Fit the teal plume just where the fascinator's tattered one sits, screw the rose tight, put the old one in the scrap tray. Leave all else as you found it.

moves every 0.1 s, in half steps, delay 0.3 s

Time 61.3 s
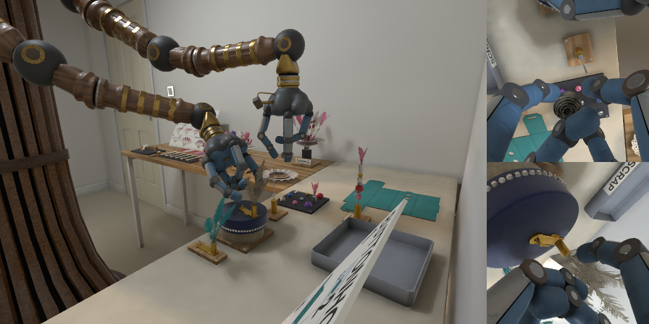C514 R502558398544561434534421449000t500517653i527500679m500476611r473500679e375477422 L532540431500600500401500514000t500535679i524498681m500524633r476500682e437464477

R490494496t500503498
Rt500504495
hold
Rt500504495
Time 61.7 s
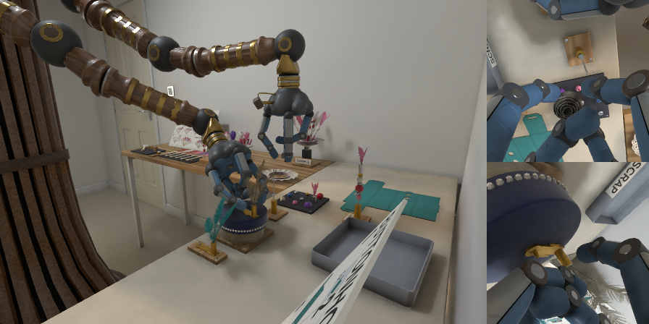C514 R504561396544561434534421449000t500515656i527500679m500476612r473500679e383465428 L532540431500600500401500514000t500535679i524498681m500524633r476500682e437465477

R488494497t500503496
L494496501
hold
Rt500502498e493514488
R486492496e482532477 L492496497 B500502500
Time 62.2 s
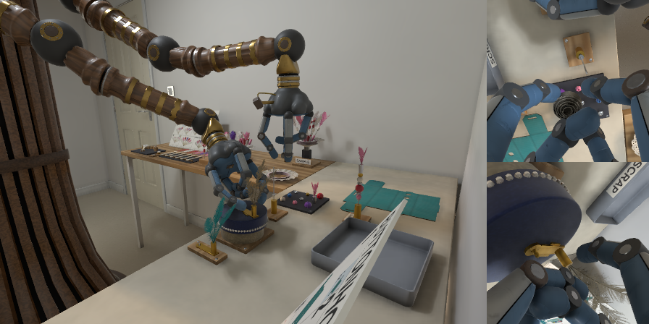C514 R504561396544562435534421449000t500517652i527500679m500476611r473500679e383464428 L532540431500600500401500514000t500535679i524498681m500524633r476500682e437464477

R484494492t500502499e478534474 L490496494 B500503500
R483494489t500502499e481528481 L488496492 B501505500
R483494489t500502500e482524484 L485498493 B502506500
R483496489t500502500e484520485 L486498491 B502507500
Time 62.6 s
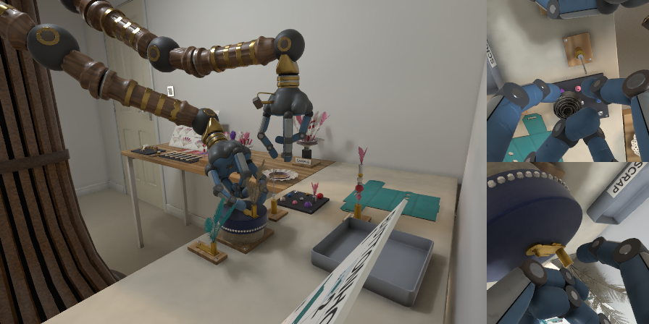C514 R504561396544562435535421449000t500517652i527500679m500476611r473500679e381469426 L531540431500600500401500514000t500535679i524498681m500524633r476500682e437465477

R483496487t500502500e485520483 L484498488 B502508500
R481496485t500503498e484518485 L481496485 B502510500
R479496484t500504495e485516486 L481496485 B502511500
R479496484e485516486 L481496485 B503511500
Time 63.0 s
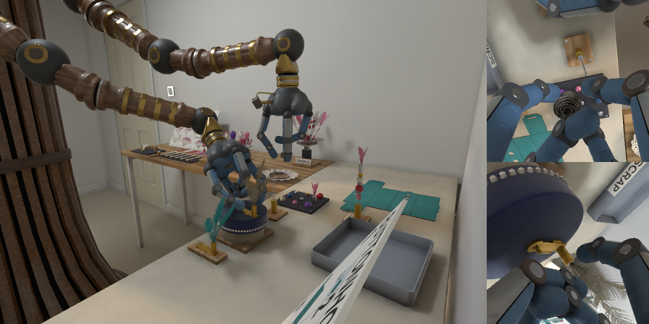C514 R503561396544562435535422449000t500516655i527500679m500476612r473500679e377477422 L531540431500600500401500514000t500535679i524498681m500524633r476500682e437466478

R479496482t500504495e485514486 L479498484 B503511500
R480498480t500503496 L479498482 B503511500
R480498483 L479496482 B503511500
R479498482 L479496484 B503511500
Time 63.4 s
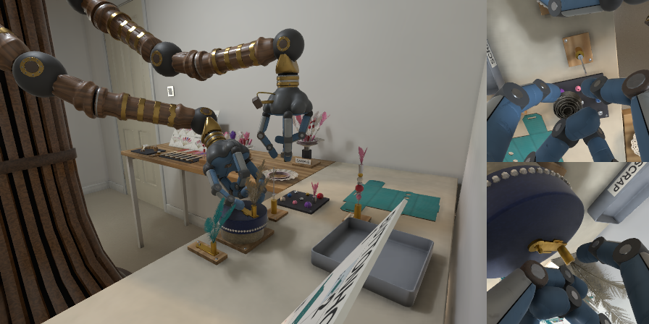C514 R503561396544562435535421449000t500516654i527500679m500476612r473500679e374484421 L531540431500600500401500514000t500535679i524498681m500524633r476500682e438469481

R480498483 L481496485 B502511500
R481498485t500502498 L481498485 B502511500
R483496487t500502499 L481498485 B502510500
R483498487 L483498487 B503509500
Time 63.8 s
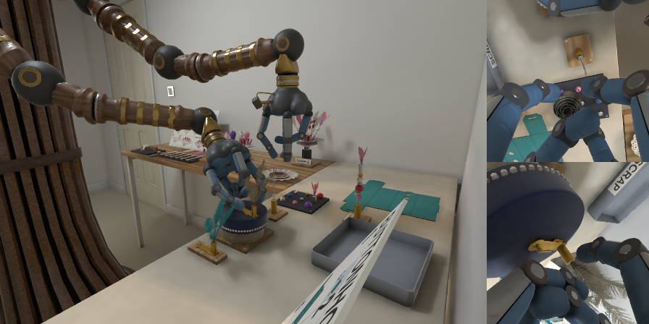C514 R503561395544562435535421449000t500517652i527500679m500476611r473500679e372489421 L531540431500600500401500514000t500535679i524498681m500524633r476500682e440471483

R485498486t500502499 L484498488 B502508500
R487498487t500502500 L488498490 B502507500
R489496491t500502500 L488496492 B501505500
R492496495t500503498 L490494494 B501504500
